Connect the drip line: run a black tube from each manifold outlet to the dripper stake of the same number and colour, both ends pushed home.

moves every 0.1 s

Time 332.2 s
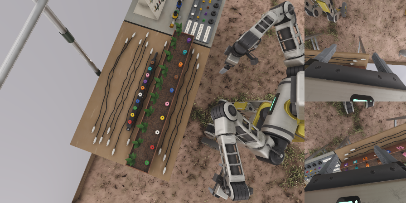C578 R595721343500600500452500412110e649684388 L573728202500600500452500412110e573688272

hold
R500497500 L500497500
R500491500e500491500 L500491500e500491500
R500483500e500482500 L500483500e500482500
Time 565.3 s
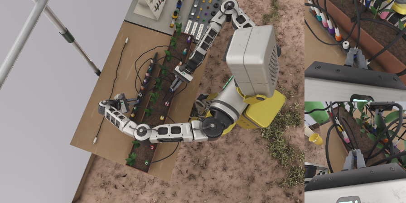C578 R528754318446556437423497564011e597704409 L475770304576557530534504406011e488712252

R500511500502501495500 L500510500498499502500
R500502500500501497500 L500501500499499499500
R500499500 L500499500
hold
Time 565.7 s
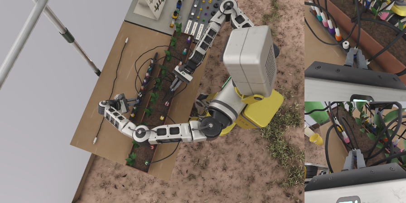C578 R528754318447557438424499564011e598704409 L475770304577557530534503406011e488712250

R500499500
hold
R500499500500500500514 L500498500500500499513
hold
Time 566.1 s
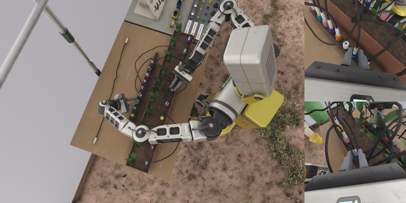C578 R528753318447557438424499565024e597704409 L475770304577556530535502406024e488711250

hold
hold
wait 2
R500500500
R501497502 L499498500
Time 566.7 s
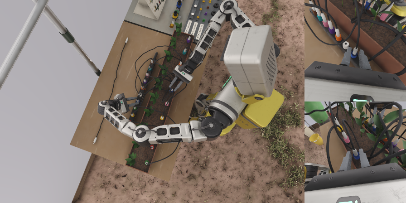C578 R528753318447558438424499565024e597704409 L475770304577556530535502406024e488711250

R503492504 L496494499
R506484508501499500500 L493486497500500502500
R508477512503499500500 L491478496500500503500
R509468515508500500500e511453505 L491469496499500505500
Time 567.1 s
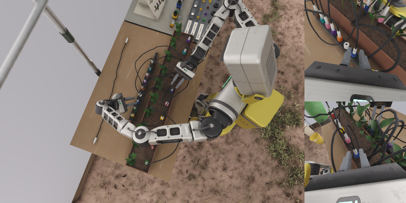C578 R530746321447559439423498564024e601696411 L472764303576558530535503406024e487708248

R509461519512500499500 L492461497497499509500
R508456521515499499500 L495454498497499513500
R507455523517498499500 L497450499497499515500
R505460526517498499500 L497448500496499516500
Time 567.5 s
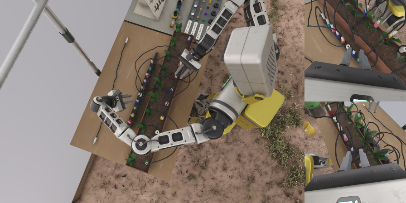C578 R534728330449571452422485561025e608671410 L470744302563572528535506406024e488696239

R502467532516497498500 L497449500496499516500e506470485
R498477539514496496500 L495453501496498515500
R495485546513495495500 L492458502495497515500
R492492550512494495500 L488468504495497514500
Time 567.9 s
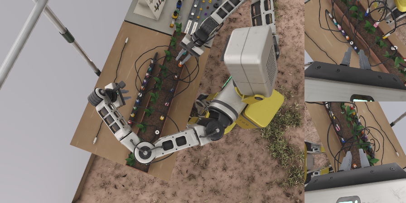C578 R533716347455583467418476552025e615666410 L467723302543587524536508407024e490685234

R491495552512494494500 L487478505496497512500
R491496553512494494500e499498499 L488488504496496509500
R491495552512494495500 L491495503497497506500
R491496549512494495500 L495499502
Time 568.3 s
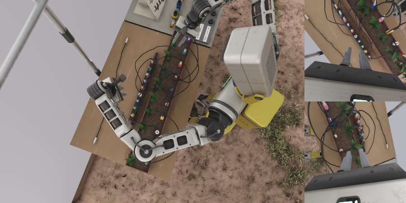C578 R530714371465591479412475540025e616666410 L462716304528594521540508409024e490680237

R492497544511495495500
R494498533508497496500
R497498520505498498500
R498499510
